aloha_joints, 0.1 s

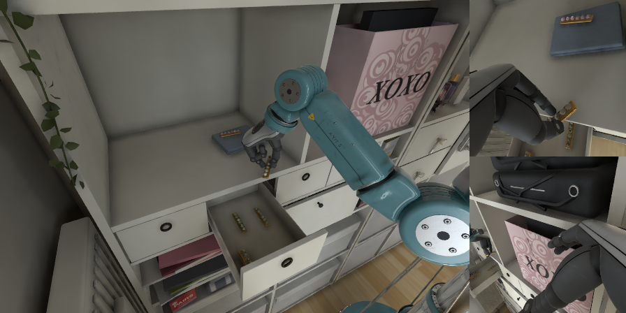R joints 57 47 -24 137 -91 76 -108, 314 -77 1540, -25 69 -68, 93 37 3, 96, tips 15 -12 123, 21 106 124, 4 106 125. L joints 12 28 25 102 20 -101 28, 399 486 1235, -7 -28 -96, -70 -67 25, 5, tips 15 -32 124, 16 -59 126, 7 -45 62. Torso joints 658. Camera 36 742 1580, 73 -34 -60, -43 -90 0
[0.214, 0.492, 0.434, 1.789, 0.356, -1.758, 0.491, 0.05, 0.015, -0.032, 0.124, 0.016, -0.059, 0.126, 0.007, -0.045, 0.062, 0.987, 0.817, -0.423, 2.384, -1.589, 1.327, -1.884, 1.00, 0.015, -0.012, 0.123, 0.021, 0.106, 0.124, 0.004, 0.106, 0.125, 0.658]

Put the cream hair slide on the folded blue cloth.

[0.346, 0.530, 0.371, 1.616, 0.491, -1.644, 0.295, 0.00, 0.015, -0.040, 0.122, 0.017, -0.051, 0.123, 0.007, -0.045, 0.062, 0.987, 0.818, -0.422, 2.384, -1.588, 1.327, -1.884, 1.00, 0.015, -0.012, 0.123, 0.021, 0.106, 0.124, 0.004, 0.106, 0.125, 0.658]
